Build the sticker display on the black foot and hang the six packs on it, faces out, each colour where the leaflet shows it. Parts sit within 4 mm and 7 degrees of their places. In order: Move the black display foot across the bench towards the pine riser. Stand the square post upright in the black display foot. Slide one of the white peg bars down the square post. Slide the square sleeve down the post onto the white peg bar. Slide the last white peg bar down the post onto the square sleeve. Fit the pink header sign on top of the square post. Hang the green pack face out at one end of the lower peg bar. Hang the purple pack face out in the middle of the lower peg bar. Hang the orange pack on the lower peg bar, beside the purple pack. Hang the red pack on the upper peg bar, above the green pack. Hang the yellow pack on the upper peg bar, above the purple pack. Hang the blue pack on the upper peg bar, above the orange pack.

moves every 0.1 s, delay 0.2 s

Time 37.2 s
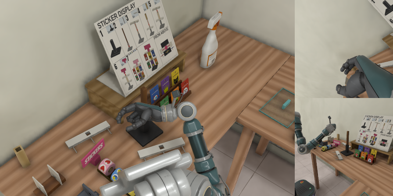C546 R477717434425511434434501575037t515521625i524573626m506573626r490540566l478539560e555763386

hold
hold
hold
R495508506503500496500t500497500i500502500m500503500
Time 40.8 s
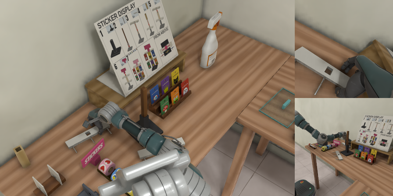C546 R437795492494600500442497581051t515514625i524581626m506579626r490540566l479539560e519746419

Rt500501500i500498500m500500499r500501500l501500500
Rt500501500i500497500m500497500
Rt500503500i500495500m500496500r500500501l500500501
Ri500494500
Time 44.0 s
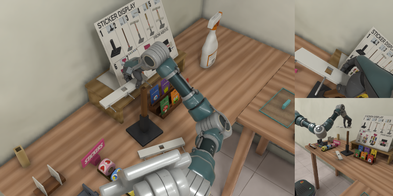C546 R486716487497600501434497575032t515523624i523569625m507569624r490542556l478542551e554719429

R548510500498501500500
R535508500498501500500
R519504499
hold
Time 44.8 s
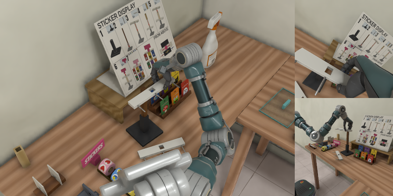C546 R510720488495600498435498576032t515523624i523569625m507569624r490542556l478542551e558730422

R485504518498501503500
R481506523498501504500
R483507521498500504500
R489506513
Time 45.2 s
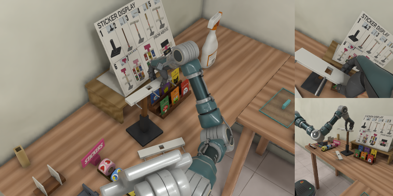C546 R506721493493600496435499576032t515523624i523569625m507569624r490542556l478542551e557728423

R495507505
R499507500
R500507499
R500507499
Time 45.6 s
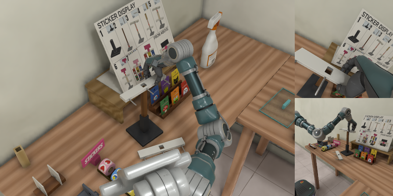C546 R501724498491599494435498576032t515523624i523569625m507569624r490542556l478542551e555725426

R500506498
R500503498
hold
hold
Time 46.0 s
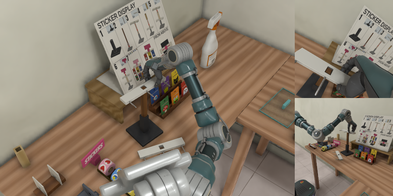C546 R501727498490599495435498576032t515523624i523569625m507569624r490542556l478542551e555727425

R501513498
R500527498
R500539497500500501500
R500541498m499487496r500501500
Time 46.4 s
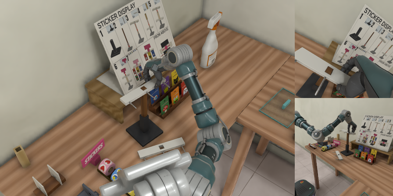C546 R501731498490599495435498576032t515523624i523569625m507569624r490542556l478542551e555728424

R501544498
R501544498
R500544498
R500542498
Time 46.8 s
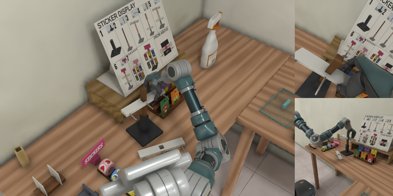C546 R501748498490599495435497576032t515523624i523569625m506570625r490543556l478542551e554738418

R500533498
R500523498
R500511498
hold
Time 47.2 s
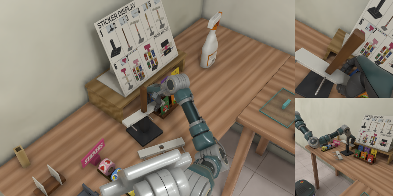C546 R501764498490599495435497576032t515523624i523569626m506570625r490543556l478542551e553745413

hold
R501500498t502523494i499488497m499490497
Rt501508498i500496499m500496499
Rt500499500i500501500m500501500
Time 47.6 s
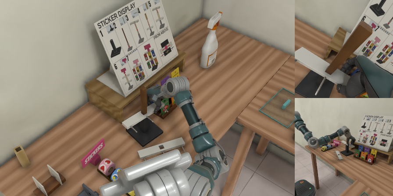C546 R501766498490599495435497576032t515523624i523569626m506570625r490543556l478542551e553746412

R500500499t500499500i500501500
Rt500499500i500502500m500502500
Rt500498500i500502500m500502500
Rt500495500i500506500m500506500r500499501l500499501
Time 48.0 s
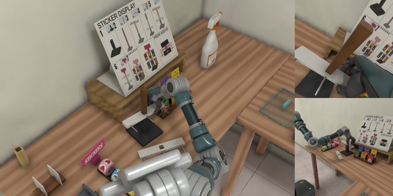C546 R501767498490599495435497576036t515520624i524571626m506571625r490543556l478542551e553746412

Rt500490500i500510500m500510500r500500503
Rt500492500r500498506l501498505
Rr500499504l501499503
Rt500499500r500498506l501499506
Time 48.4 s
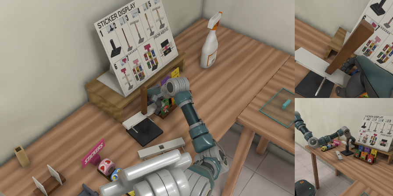C546 R501767498490599495435497576050t515514624i524579626m506579625r490543558l478541552e553746412

Rr500499505
Rr500498503l500499504
Rr500500502
R501497498t500499500i500502500m500501500
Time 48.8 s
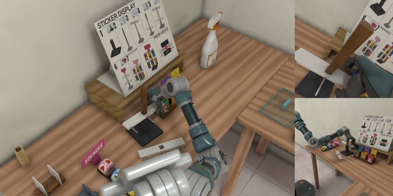C546 R501767498490599495435497576056t515511624i524582626m506582625r490540565l478539559e553746412

R503488499
R507477501i500501500m500501500
R515473502
R521476501
R516480504
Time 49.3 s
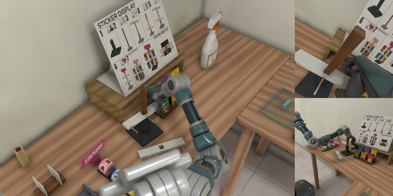C546 R502762499490599495435497576058t515511624i524583626m506583625r490540566l478539559e554745413

R504482510500498500500
R487480520500496500500
R475475527500495500500
R464471526500495501500
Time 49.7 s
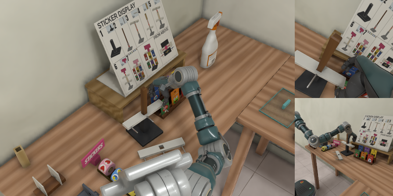C546 R508754501489599495434497575058t515510624i524583626m506583625r490540566l478539559e555740416

R458471520500496501500
R453476509500496501500
R449481499501496500500
R446488489501496500500
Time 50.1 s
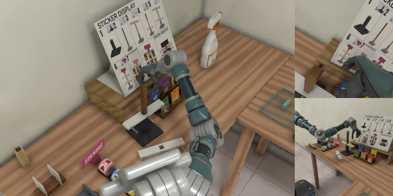C546 R494744512489599493429497571058t515510624i524583626m506583625r490540566l478539559e547727428

R445493482501497501500
R446498477500497501500
R447501475
R448503474501498500500
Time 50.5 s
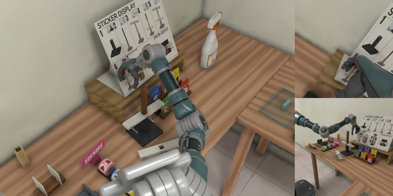C546 R473738509490599493426497567058t515510624i524583626m506583625r490540566l478539559e535724432

R449506472
R450508471501499500500
R450508470
R451509470501500500500
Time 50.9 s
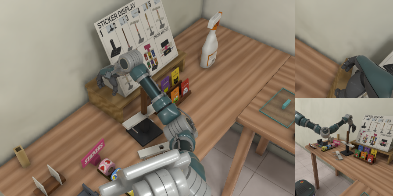C546 R452740499490599493424497565058t515510624i524583626m506583625r490540566l478539559e525728431

R451510470
R452511470501501499500
R452512470501502499500
R452513469501502499500
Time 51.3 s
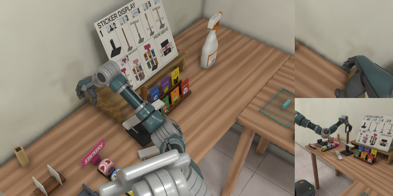C546 R429744485491599494424497565058t515510624i524583626m506583625r490540566l478539559e511733427

R452513469501502499500
R452513470501503498500
R452513470501504498500
R452514470502504499500
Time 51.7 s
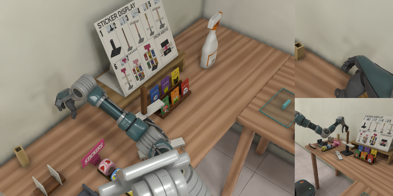C546 R412749475493600495426498567058t515510624i524583626m506583625r490540566l478539559e501735424

R452515470502504499500
R452514471502505498500
R453514471501506498500
R452515471502506498500
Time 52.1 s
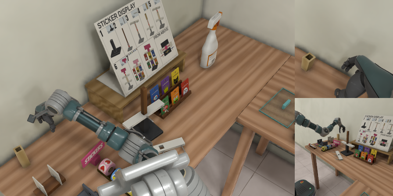C546 R393755463495600498429498571058t515510624i524583626m506583625r490540566l478539559e485736416

R454515471502506498500
R461511475502505498500
R471508482501504499500
R485504490501503500500
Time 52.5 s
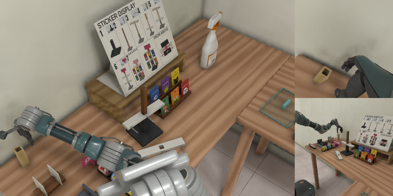C546 R373762452498600499435499576058t515510624i524583626m506583625r490540566l478539559e468731406

hold
hold
hold
hold
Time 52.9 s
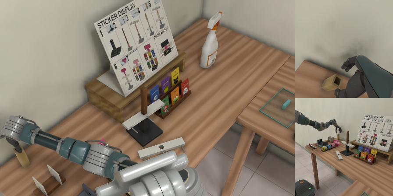C546 R365764447499600501439499579058t515510624i524583626m506583625r490540566l478539559e460726401

hold
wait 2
R502510497500499500500t500503500i500498500m500498500
R502519496t500506500i500495500m500495500
R502523496
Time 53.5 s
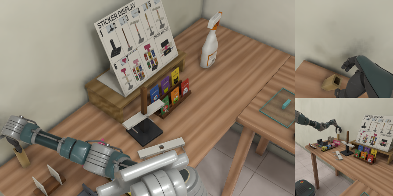C546 R365764447499600501439499579058t515510624i524583626m506583625r490540566l478539559e460726401

R501518497t500505500i500495500m500495500
R501511498t500504500i500498500m500498500
Rt501513498i499493499m500494499r500500498l501500498
Rt500502500i500498500m500499500r499500500l501500500
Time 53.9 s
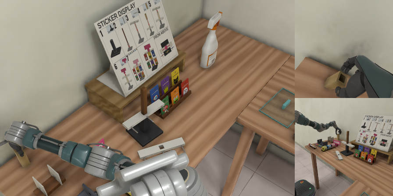C546 R365773446499600500438499579046t515516624i524578626m506578625r490540566l478539559e461729399

Rt500498500i501500500r500500501
Ri501502500r500500501
hold
hold
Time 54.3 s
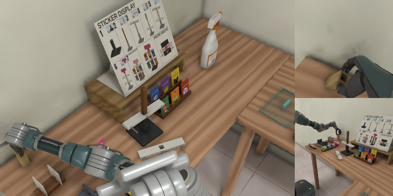C546 R365774446499600501438499579039t515521624i524575625m506575625r490540566l479539559e461729399

R501499499
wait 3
Rt500505500i500496500m500495500
hold
Ri500496500m500495500
Rt500503500i500496500m500495500
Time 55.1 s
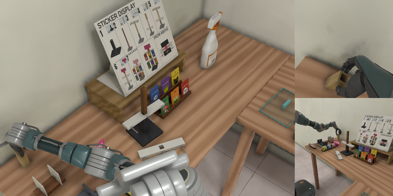C546 R365773447499600501438499579042t515519624i524575625m506575625r490540566l479539559e461728399

Rt500503500i500496500m500495500
Ri500496500m500495500
Rt500498500i500496500m500501500
Rt500503500i499499500m500498499
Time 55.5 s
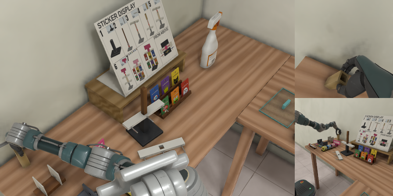C546 R365773446499600501438499579031t515523624i524569625m506569626r490540566l479539559e461728399

Rt501512498i499496499m500495498r500500498l500500499
Rt501521495i499493498m500490497r500500497l500500497
R502493499t502522494i499491498m499490497l501500497
R504482500t501522494i499490497m499488496r500500497
